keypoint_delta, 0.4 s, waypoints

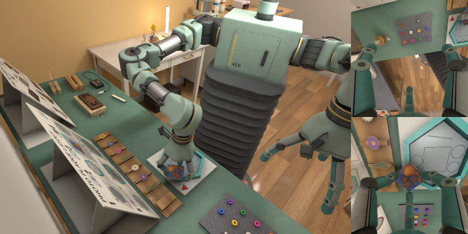R 51 591 447, 0 100 -1, 97 1 22, 56, tips 0 -35 146, 32 18 146, -32 18 147. L 307 363 288, 0 100 0, -90 0 43, 142, tips 0 82 147, 71 -41 147, -71 -41 147. Base. Camera 654, 5 63 78, 100 -8 0

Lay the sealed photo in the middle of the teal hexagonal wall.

R521511567521501546480500454t500508498i489494497m512493497 L500500500 B500500500
